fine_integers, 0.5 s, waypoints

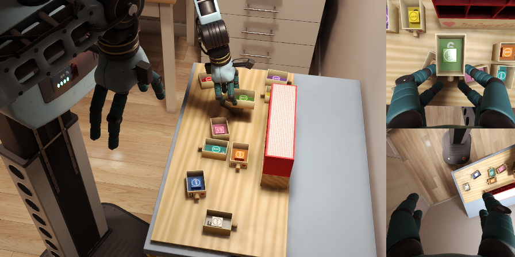R 336 -92 1312, 0 0 -100, 0 100 0, 112, tips 19 -66 131, 19 66 131, -19 66 131, -19 -66 131. L 272 410 909, 21 10 -97, 39 -92 -1, 45, tips 19 30 131, 19 -31 131, -19 -22 130, -19 22 130. Base. Camera 718 -492 1873, -36 56 -74, 85 53 -1
33590,-9249,131226,3,-31384,9,11170,1858,-6584,13116,1857,6569,13122,-1857,6569,13122,-1857,-6569,13122,27211,41044,90934,-30038,-6030,-3445,4516,1867,3030,13074,1857,-3106,13136,-1857,-2213,12972,-1857,2168,12991,0,0,0

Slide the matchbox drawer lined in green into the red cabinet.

33559,-9246,131239,4,-31387,-19,11170,1858,-6583,13117,1857,6567,13123,-1857,6567,13123,-1857,-6567,13123,30409,42301,90265,-30089,-5904,-3418,3070,1868,2436,12994,1857,-2126,12988,-1857,-2190,12965,-1857,2171,12985,11,-9,-1
